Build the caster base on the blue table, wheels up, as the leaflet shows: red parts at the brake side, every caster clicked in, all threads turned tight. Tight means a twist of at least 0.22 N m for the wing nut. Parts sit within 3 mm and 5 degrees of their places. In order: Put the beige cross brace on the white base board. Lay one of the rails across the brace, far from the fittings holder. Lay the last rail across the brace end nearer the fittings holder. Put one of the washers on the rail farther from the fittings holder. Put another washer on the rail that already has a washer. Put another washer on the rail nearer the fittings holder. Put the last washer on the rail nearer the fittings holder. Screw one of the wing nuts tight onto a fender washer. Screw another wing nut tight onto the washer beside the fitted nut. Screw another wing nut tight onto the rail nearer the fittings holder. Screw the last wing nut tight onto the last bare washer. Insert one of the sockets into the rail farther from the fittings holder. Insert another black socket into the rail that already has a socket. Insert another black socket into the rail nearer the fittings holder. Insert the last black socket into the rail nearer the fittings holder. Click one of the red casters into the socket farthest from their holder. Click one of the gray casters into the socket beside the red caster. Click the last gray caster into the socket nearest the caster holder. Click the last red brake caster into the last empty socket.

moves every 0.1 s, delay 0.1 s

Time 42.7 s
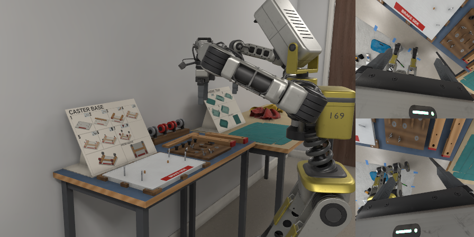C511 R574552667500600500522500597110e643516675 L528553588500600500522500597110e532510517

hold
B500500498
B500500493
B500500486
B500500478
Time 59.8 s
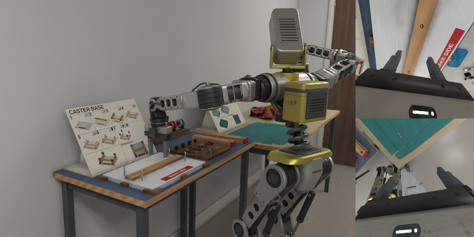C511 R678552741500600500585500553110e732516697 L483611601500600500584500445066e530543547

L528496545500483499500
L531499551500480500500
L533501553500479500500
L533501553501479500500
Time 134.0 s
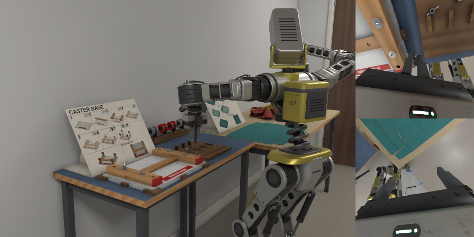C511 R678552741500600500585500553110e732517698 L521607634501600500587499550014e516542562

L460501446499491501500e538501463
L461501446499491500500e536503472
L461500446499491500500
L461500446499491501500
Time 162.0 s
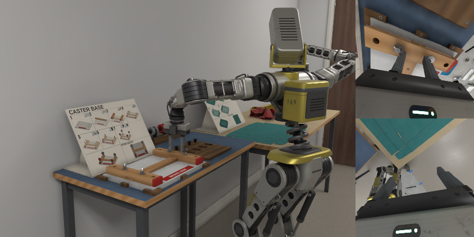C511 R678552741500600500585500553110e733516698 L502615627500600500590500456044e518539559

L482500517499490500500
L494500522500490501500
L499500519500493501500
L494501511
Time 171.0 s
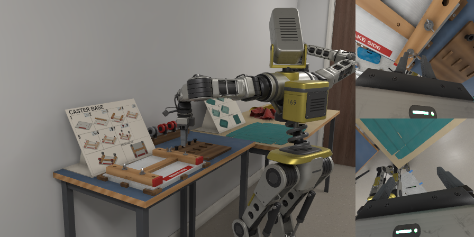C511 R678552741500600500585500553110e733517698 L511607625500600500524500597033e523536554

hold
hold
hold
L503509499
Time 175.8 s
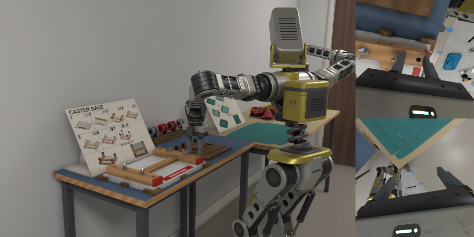C511 R678553741500600500585500553110e733516698 L522615617500600500579500438044e526532552

L483500482500498500500
L478500497500498500500
L477501512500498500500
L488500521
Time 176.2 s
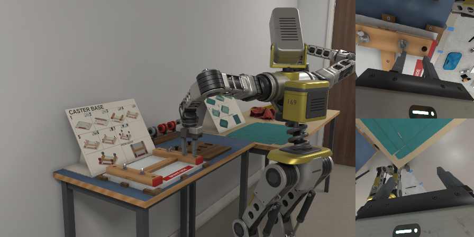C511 R678552740500600500585500553110e733516698 L515615613501600501580500440043e530530548

L502500523500498501500
L513500523
L517500520501499500500
L522500505500499500500
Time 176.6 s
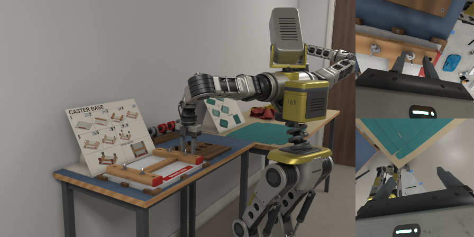C511 R678552741500600500585500553110e733517698 L516615622500600501582500442044e523534554

L523500489500498500500
L513500480
L499500478500499499500
L489500478499498500500
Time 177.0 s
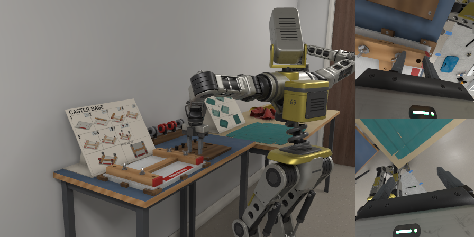C511 R678552741500600500585500553110e733517698 L522615618500600501583501444044e525532552

L484500481499498500500e514495489
L478500495500498500500
L476500511500498500500
L487500520
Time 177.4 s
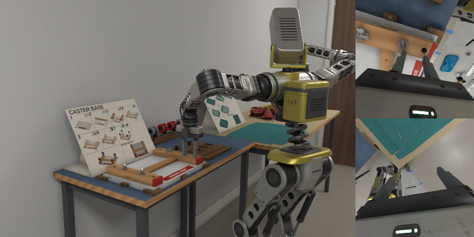C511 R678552740500600500585500553110e733517698 L515615613501600501584500446043e530530548

L501500523500498501500
L512500523
L516500521501499500500
L522500506500498500500
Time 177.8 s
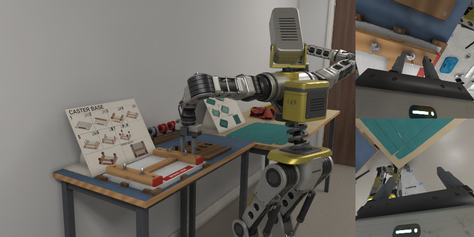C511 R678552740500600500585500553110e733517698 L515615621500600500585500448044e523534554

L524500490
L514500480500499500500
L501500477500498499500
L490501478e519493484
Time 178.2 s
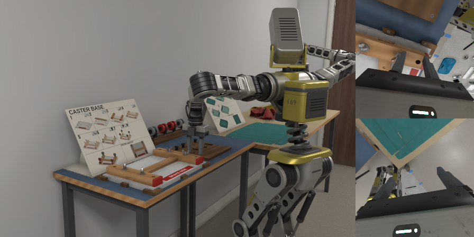C511 R678552741500600500585500553110e733517698 L523615620499600501586501450044e525532553

L485501480499498500500e515495488
L478500493499498500500
L476500509500498500500
L485500519
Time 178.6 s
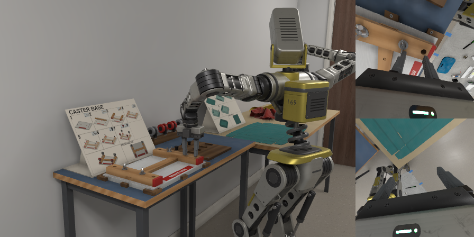C511 R678552741500600500585500553110e733517698 L516615613501600500588499452043e530530549

L497500522500498501500
L500501517
L495502511
L495501505
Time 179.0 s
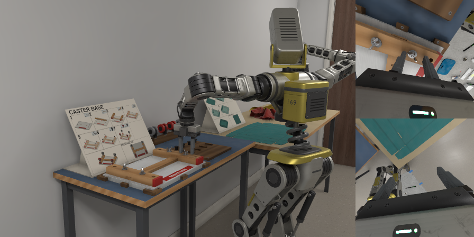C511 R678552741500600500585500553110e733517698 L513616621500600500589500454044e523534554

L498500502
hold
L500500500
L500500500500500500460
L500500500500500500460
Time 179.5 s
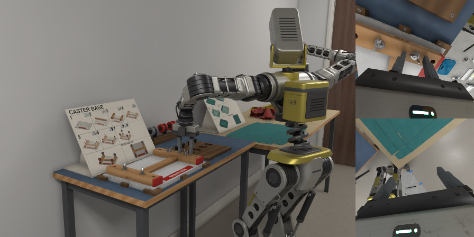C511 R678552741500600500585500553110e733517698 L512616622500600500589500454044e522534555

L500500500500500500460
L500500500500500500493
L500500500500501500494
L500500500500507500494
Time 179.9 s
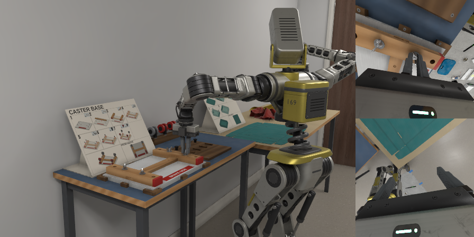C511 R678552741500600500585500553110e733517698 L512616621500600500589500454012e522534555

L500500500500515500494
L500500500500527500500
L500500500500537500500
L500500499500543500500
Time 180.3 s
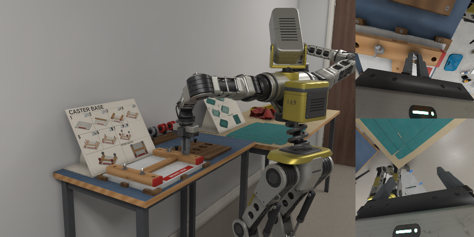C511 R678552741500600500585500553110e733517698 L512616621500600500576500435012e522534555

L500500499500545500500e501502499
L500500499500540500500
L500500499500534500500
L500500499500527500500
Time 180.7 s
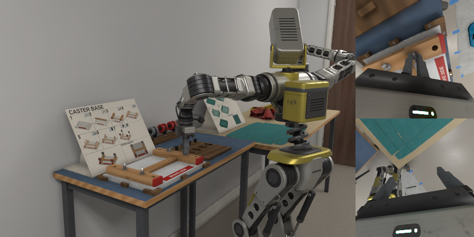C511 R678552741500600500585500553110e733517698 L512616621500600500525500403012e522534555

L500500499499520500500
L500500499499512500500
hold
L500500499500503500500
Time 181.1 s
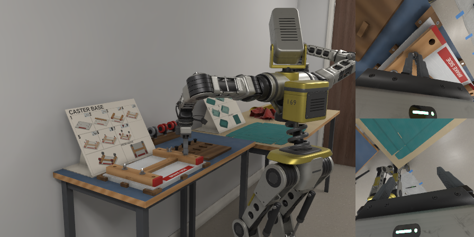C511 R678552741500600500585500553110e733517698 L512616621500600500498500400012e522534555

hold
hold
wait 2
L500500499500501500524
hold
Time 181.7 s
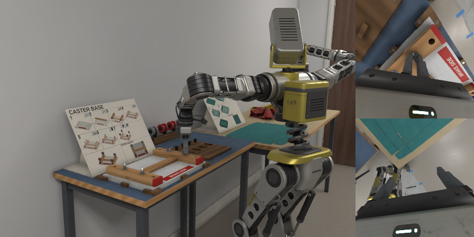C511 R678552741500600500585500553110e733517698 L512616621500600500496500400012e522534555

hold
hold
L500494501
L500484501
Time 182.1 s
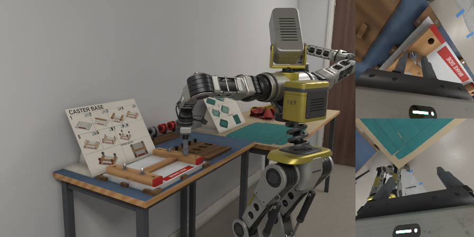C511 R678552741500600500585500553110e733517698 L512616621500600500496500400036e522534555

L500478503500496500500
L498480508500491500500
L496487518500483500500
L493495529500474499500
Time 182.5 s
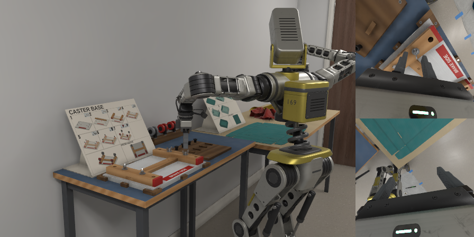C511 R678552741500600500585500553110e733517698 L512609622500600500499500400036e523533554

L492499536499466499500
L491501540499462500500
L491502542500460501500
L490503543501459501500
